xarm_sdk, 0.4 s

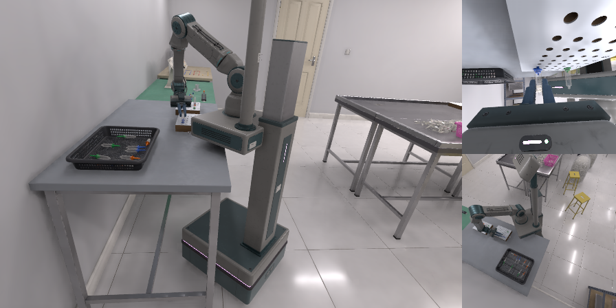R 362 85 78, -71 50 -49, -57 -82 -2, 13. Base. Camera -587 969 465, 52 -74 -43, -80 -60 8
arm.set_servo_cartesian([361.8, 84.7, 77.9, -178.2, 60.8, -33.2])
arm.set_gripper_position(97)
base.move(0.0, 0.0, 0.0)

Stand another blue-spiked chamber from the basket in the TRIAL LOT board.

arm.set_servo_cartesian([362.1, 84.6, 72.7, -178.1, 60.7, -33.1])
arm.set_gripper_position(68)
